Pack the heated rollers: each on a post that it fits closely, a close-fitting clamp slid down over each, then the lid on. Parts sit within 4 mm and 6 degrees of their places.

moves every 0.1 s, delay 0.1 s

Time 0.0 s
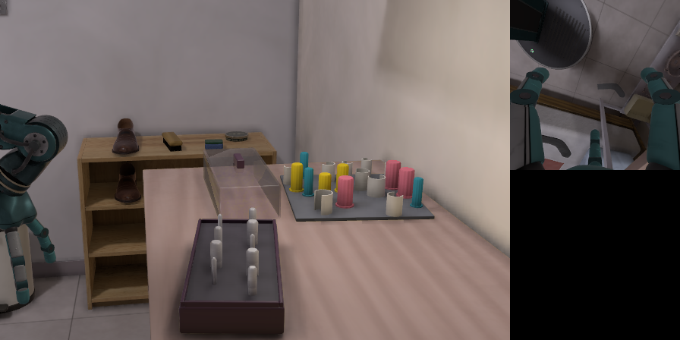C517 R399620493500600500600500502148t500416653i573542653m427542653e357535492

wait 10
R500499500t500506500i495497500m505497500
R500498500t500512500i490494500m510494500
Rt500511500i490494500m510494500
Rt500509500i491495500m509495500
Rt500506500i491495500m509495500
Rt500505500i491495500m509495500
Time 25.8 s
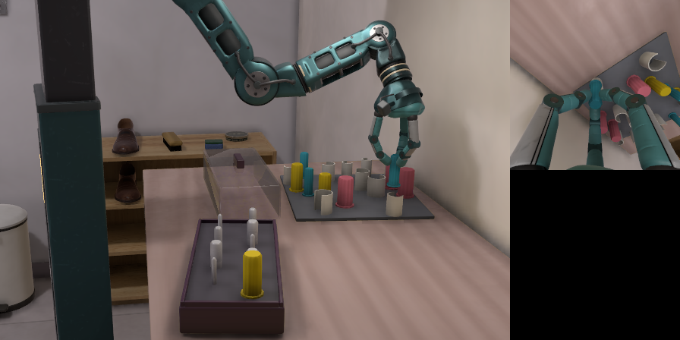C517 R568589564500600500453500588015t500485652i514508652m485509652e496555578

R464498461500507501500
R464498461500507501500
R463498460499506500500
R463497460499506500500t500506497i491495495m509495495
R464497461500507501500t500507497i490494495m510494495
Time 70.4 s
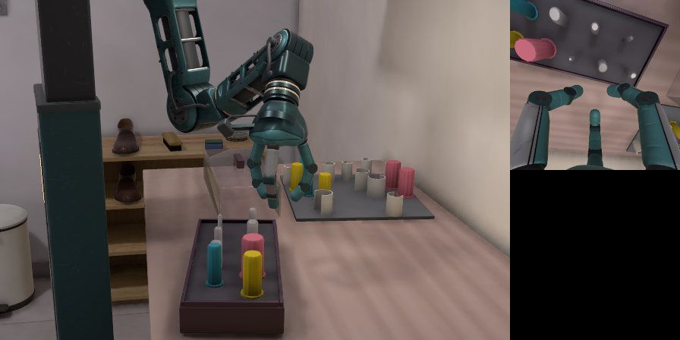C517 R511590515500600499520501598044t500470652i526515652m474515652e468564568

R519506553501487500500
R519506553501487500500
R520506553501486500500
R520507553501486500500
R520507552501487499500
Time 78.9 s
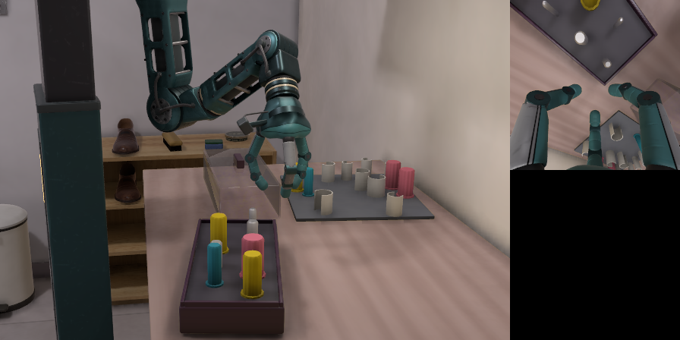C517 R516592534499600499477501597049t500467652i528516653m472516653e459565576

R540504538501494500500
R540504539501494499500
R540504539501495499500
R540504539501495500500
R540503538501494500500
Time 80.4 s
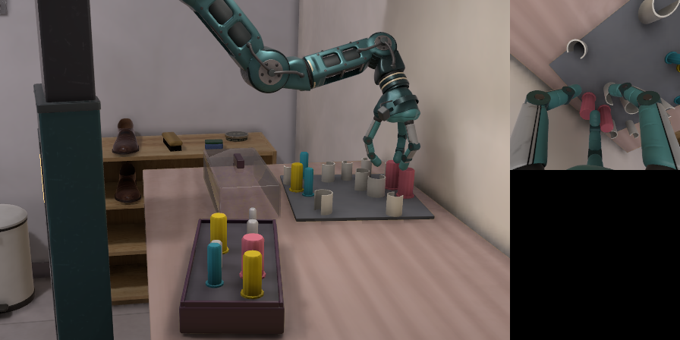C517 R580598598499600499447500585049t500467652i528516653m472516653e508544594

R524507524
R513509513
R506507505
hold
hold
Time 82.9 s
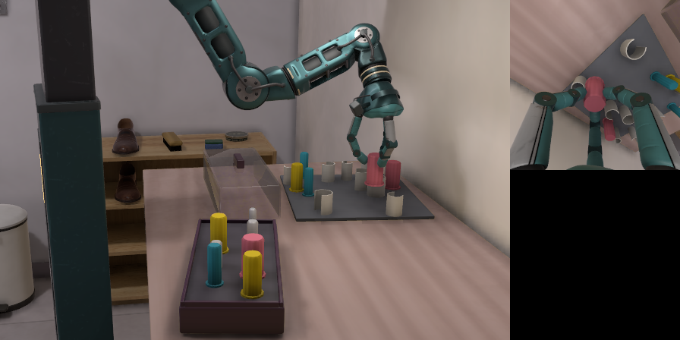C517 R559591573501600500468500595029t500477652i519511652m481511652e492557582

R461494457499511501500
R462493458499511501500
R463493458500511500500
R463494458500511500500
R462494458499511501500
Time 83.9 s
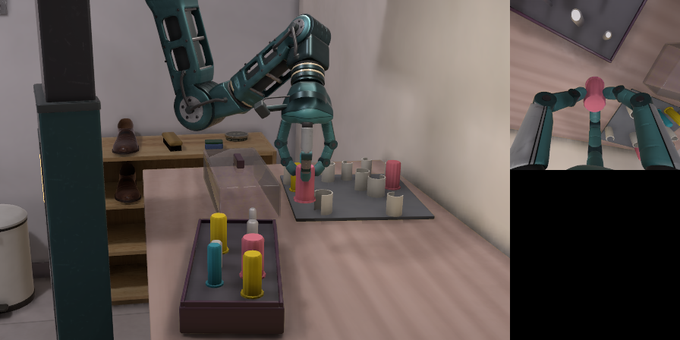C517 R519584526500600501509499600029t500477652i519511652m481511652e472563569

R462493458499512500500
R462494458499512501500
R463494458499511501500
R463493457499511501500
R463495458500511500500
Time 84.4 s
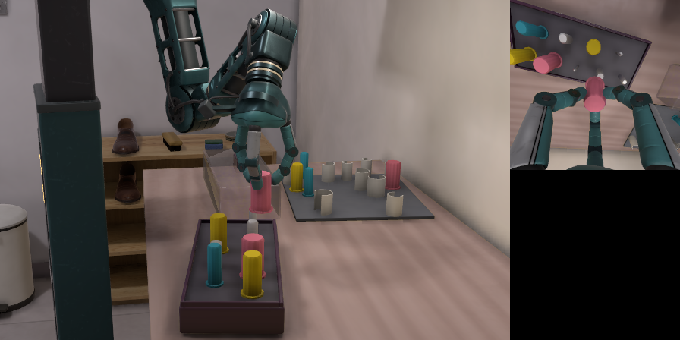C517 R498580503500600500530500595029t500477652i519511652m481511652e469562560

R465500460500510500500
R469507464499509501500
R479512476
R490514488
R497510497
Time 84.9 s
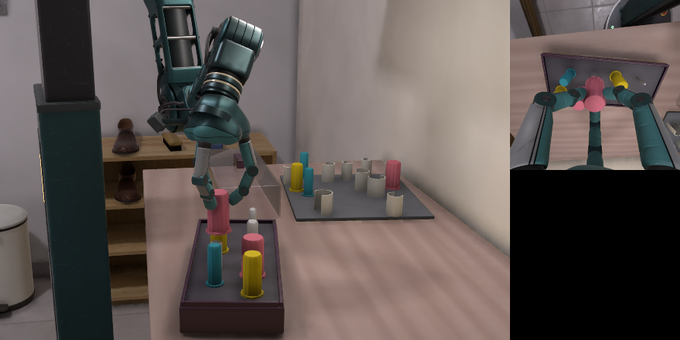C517 R485584487500600500542500591029t500477652i519511652m481511652e467561554

hold
hold
hold
R501503499500501500500
R501506499500502501500
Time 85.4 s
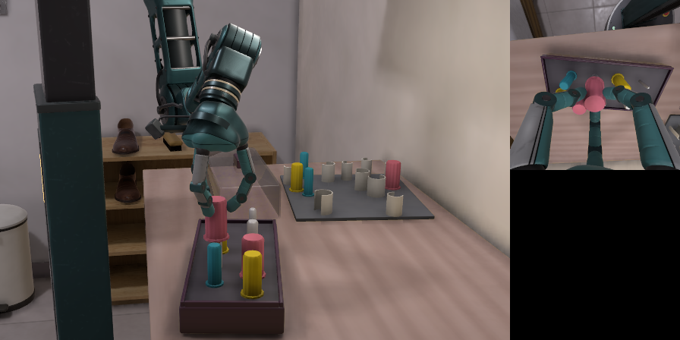C517 R485586487500600500542500591029t500477652i519511652m481511652e466561554

R501511500
R500517501
R500521500i487491493m512492494
R500521500i487491493m512492494
R500517500i487491493m512492494
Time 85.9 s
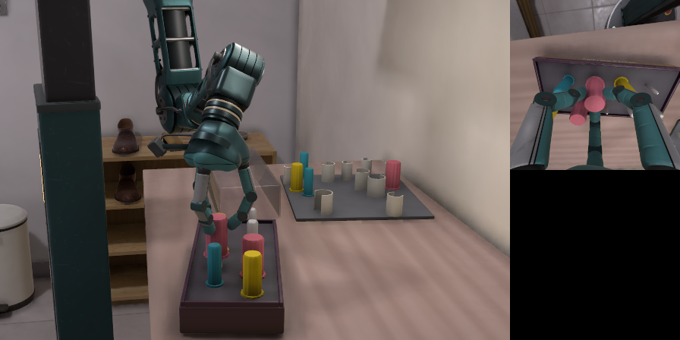C517 R485595487499600500543501590029t500477652i519511652m481511652e465562557

R500512500i487491494m512492494
R500506500i488491494m512492494
Ri488491494m512492494
Ri487491493m512492494
Ri487491493m512492494
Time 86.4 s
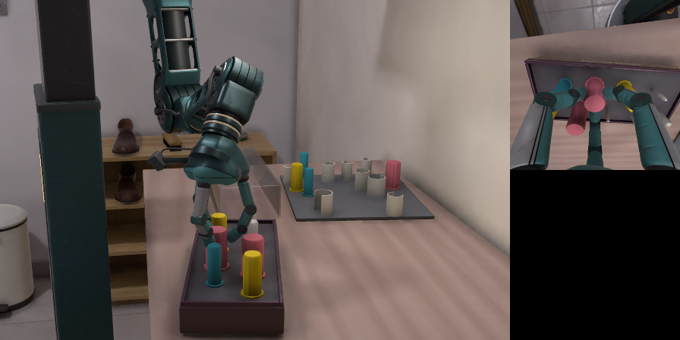C517 R485598487499600500543501590030t500476652i520511652m480511652e464563558

Rt500507497i490493495m509494496
Rt500502499i497498499m503498499
R500499500t500499500i501500500m499500500
Rt500499500i501501500m499501500
R500498500t500498500i501501500m499501500
R500490500t500498500i502501500m498501500
R501480502500499500500t500496500i505503500m496503500
R506474514500498500500
R512474528500495500500m496502500
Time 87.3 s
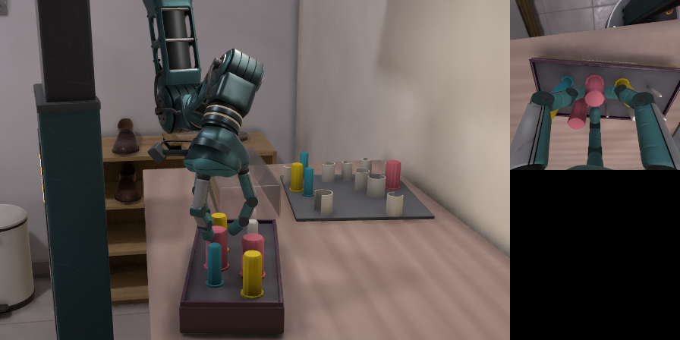C517 R485592488499600500542501591038t500472652i524514652m477513652e465562558

R517483540501491500500t500499500
R519493547501488500500
R520501550501486500500
R520505550501485500500
R520507550501485499500
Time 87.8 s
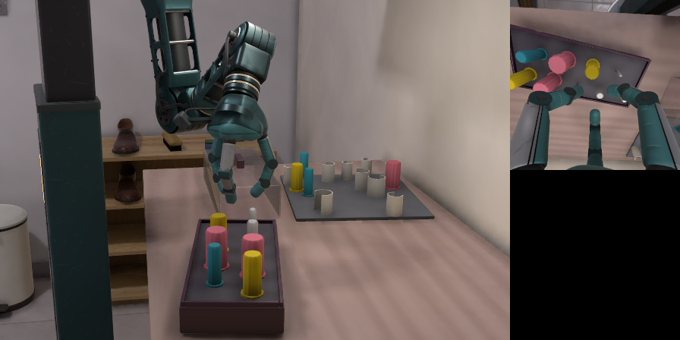C517 R494587512499600499524501597043t500470652i526515652m474515652e461565571

R520507550501486499500
R520507550501486499500
R521507550501486500500
R521507550501486500500
R521507549501486499500
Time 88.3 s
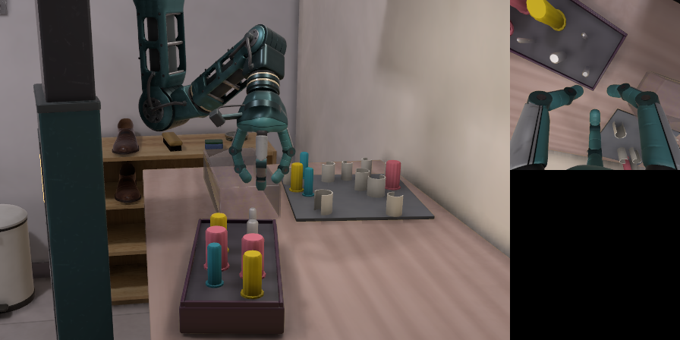C517 R505590539499600499497501600044t500470652i526515652m474515652e452566579

R521507550501486499500
R521507550501485499500
R521507551501485500500
R522507551501486500500
R522507550501486499500
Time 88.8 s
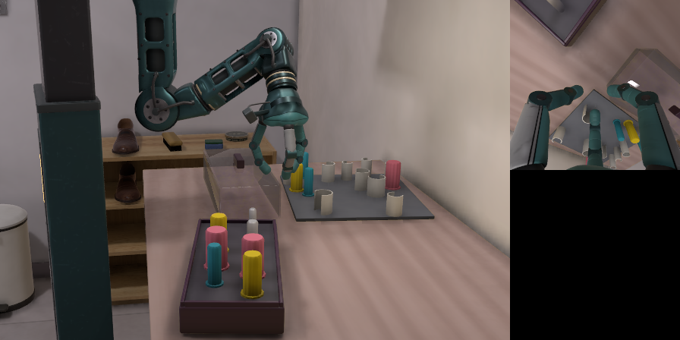C517 R515593566499600499470501595044t500470652i526515652m474515652e452566578

R522507550502486499500
R522507551502486500500
R521507550501486500500
R520507548501486500500
R518507543501488500500
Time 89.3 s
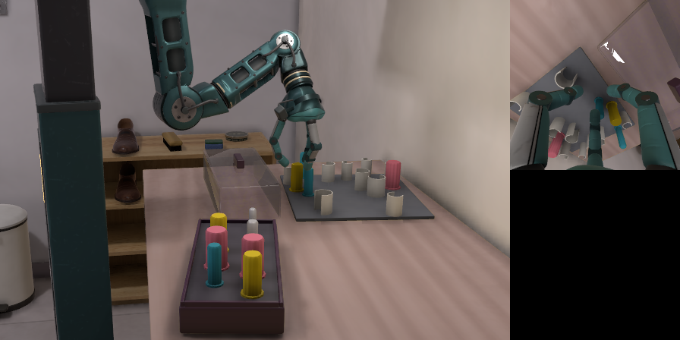C517 R526597593500600499446501584044t500470652i526515652m474515652e463565583

R513509530501492500500
R508510517
R503506507
R501502502
hold
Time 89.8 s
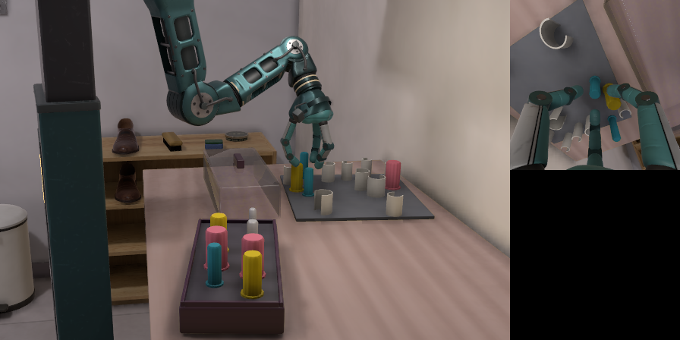C517 R531601605500600500438500579044t500470652i526515652m474515652e467564586

R500500500
R500501500t500502500i498499500m502499500
R500507500t500504500i496497500m504498500
R500513500
R499515500t500504500i496497500m504498500
R499513500501500499500t500504500i496497500m504498500
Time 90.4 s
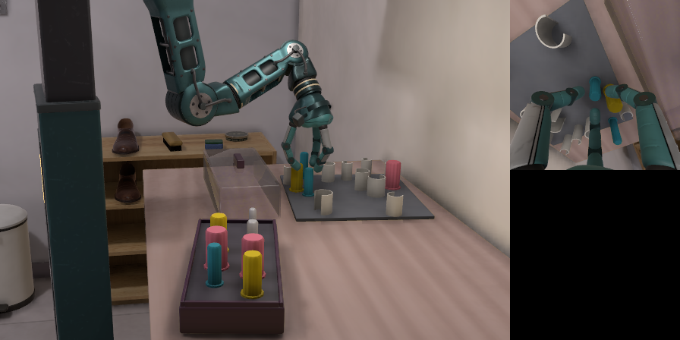C517 R531605605500600500438500579036t500474652i523513653m477513652e465564585

R500508500i496497500m504498500
Rt500504501i495497500m504498500
Rt500504501i495497500m504498500
Rt500504500i495497500m504498500
Rt500506500i495497500m504498500
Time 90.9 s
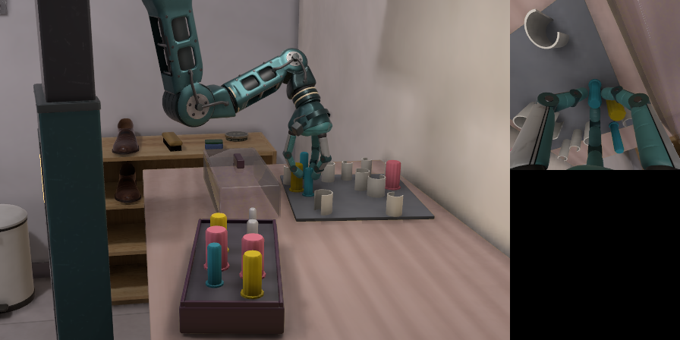C517 R531608605501600501439500579023t500480653i516509653m482510652e465565585

Rt500506500i495497500m504498500
Rt500501500i499500500m504498500
R500499500t500503498i495497497m504498498
R499494499t500507496i490494494m509495495
R499487496t500511495i487492492m512493493
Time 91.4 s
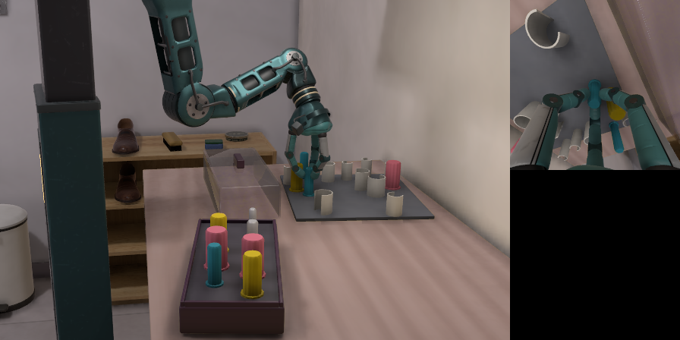C517 R530607605501600501438500579017t500483653i514508653m485509653e465565585

R495482483500503500500t500508496i490494494m509495495
R491480469500507500500i490494495
R486484457499512500500
R485488451499515501500t500509496i489493494m510494494
R484490449500517501500t500510496i487493493m512493494
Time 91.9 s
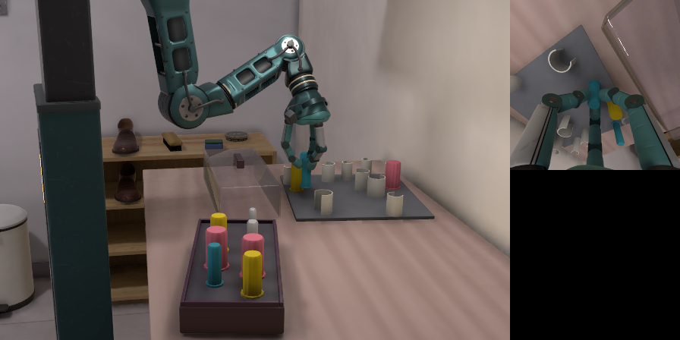C517 R526598590501600500449500586016t500483652i513508652m486508652e460565580

R485490449500517500500t500511495i486492492m513493493
R485491449499517500500
R484491450499517500500
R484491449499517500500
R485490449499517501500
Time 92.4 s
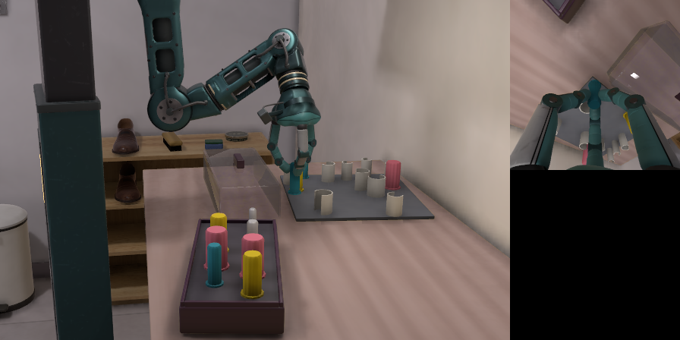C517 R518593562501600501479499598015t500484652i513507652m486508652e455566578

R485490449499517501500
R486491449499517500500
R486491448499517500500
R485490448499517500500
R485490449499517501500
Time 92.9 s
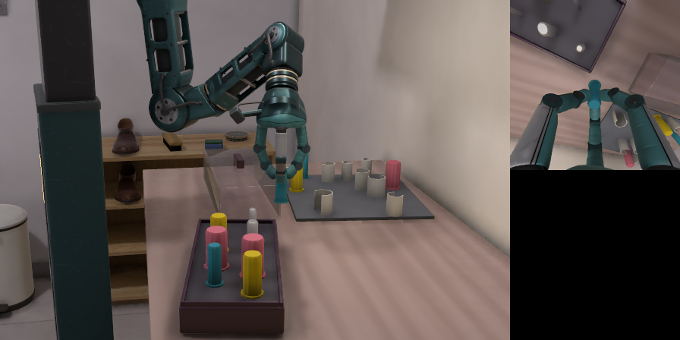C517 R510588534501600501511499599015t500484652i513507652m486508652e462565574

R485490448499517501500
R486490448499517500500
R486491448499517500500
R486494451499516501500
R487498457499514501500
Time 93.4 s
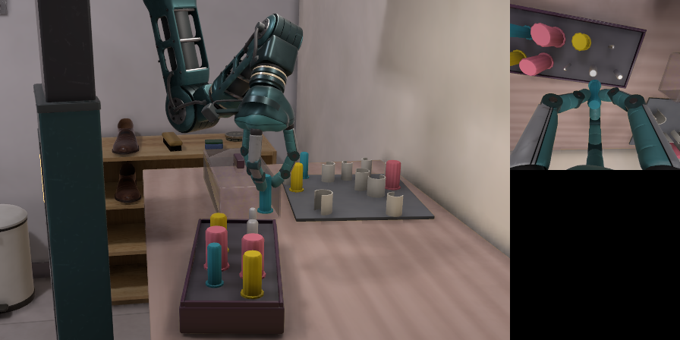C517 R502583507501600501541499591015t500484652i513507652m486508652e471562560

R491505470499508500500
R496509483499503500500
R499507494t500509496i489493494m511494495
Rt500508497i491494495m508495496
Ri491494495
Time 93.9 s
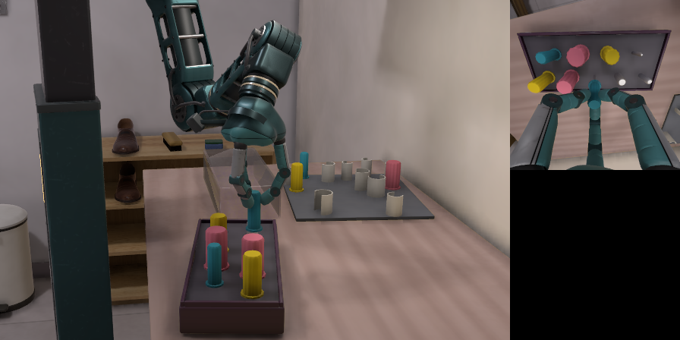C517 R499585495501600500551500586015t500483652i513508652m486508652e472560555

R500500500i491494495
Rt500508496i491494495
R499503500
R499506500499500501500
R500512500
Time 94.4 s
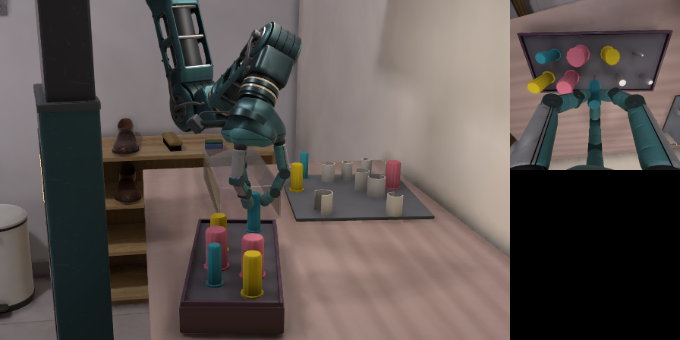C517 R499586495500600500551500586016t500483652i513508652m486508652e472561556

R500517500500500500500
R500521500
R500522500
R500518500
R500513501
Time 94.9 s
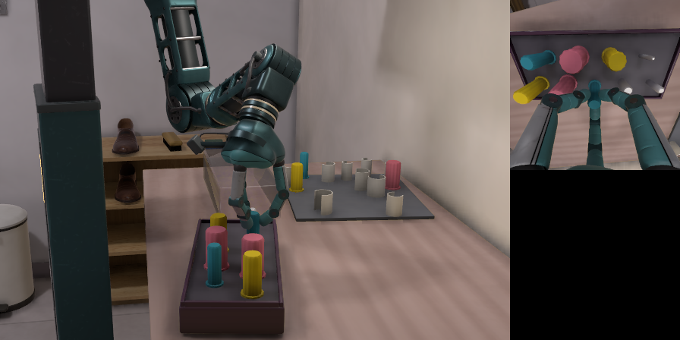C517 R499596495500600499551501586016t500483652i513508652m486508652e469562559

R500507501
hold
Rt500509496i489493494m510494495
Rt500510496i488492494m511493494
Rt500508496i490494495m509495495
R500501500t500503499i497498499m503498499
R500500500t500499500i501500500m499500500
Rt500499500i501501500m499501500
R500498500t500498500i502501500m498501500
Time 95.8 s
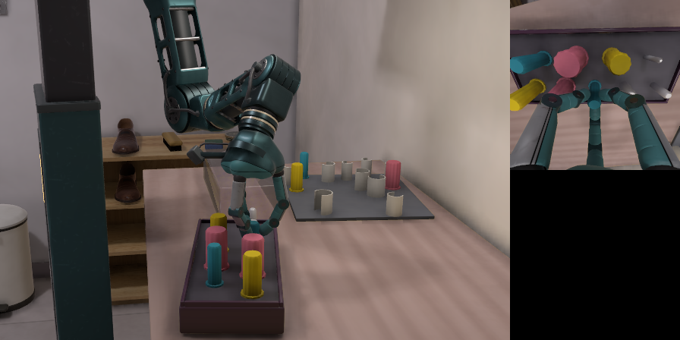C517 R499598495500600499551501586019t500482653i514508653m484509652e469562560

R500489500t500498500i502501500m498501500
R501480503500499500500t500494500i506504500m495503500
R504476518500496500500t500489500i510506500m491505500
R508478534500493500500t500491500
R510488547500488500500
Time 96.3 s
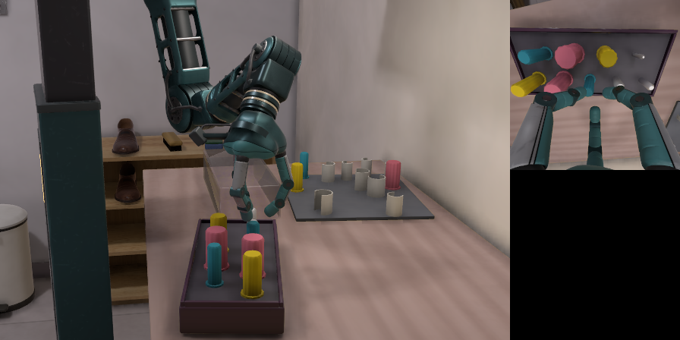C517 R501589502500600499546501589038t500472653i523513653m477513652e469563562

R512498553501483500500i503502500
R512503555501481500500
R513505555501481500500
R513507554501481500500
R513507555501481500500
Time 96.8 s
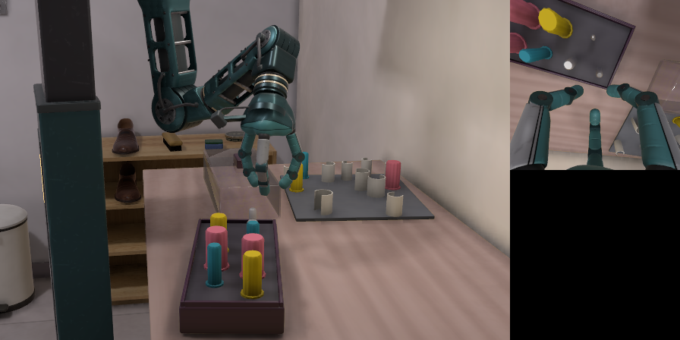C517 R507590532500600499514501599043t500470653i526515653m475515652e458565576

R512506555501481500500
R512506555501481500500
R513507555501482500500
R514507555501482500500
R513506555501481500500
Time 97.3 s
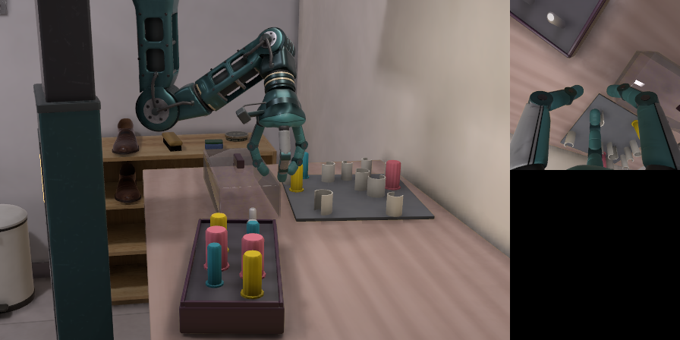C517 R513593561500600498479502598043t500470653i526515653m475515652e451565578

R513506555502481500500
R514506556502481500500
R514506556501481500500
R514507556501481500500
R513507555501481500500
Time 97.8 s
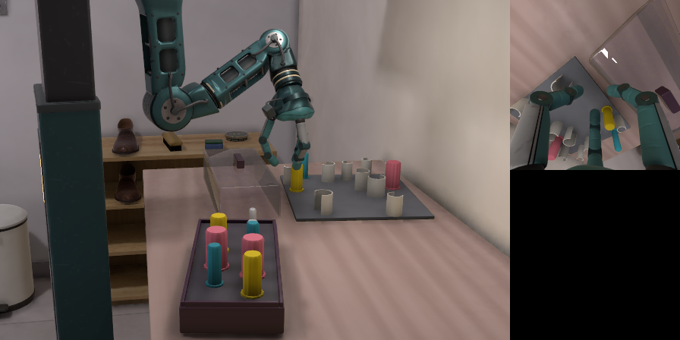C517 R519596591500600499446501584043t500470653i526515653m475515652e456566579

R513506553501482500500
R512506548501484500500
R509509535502490500500
R505510521
R502507509
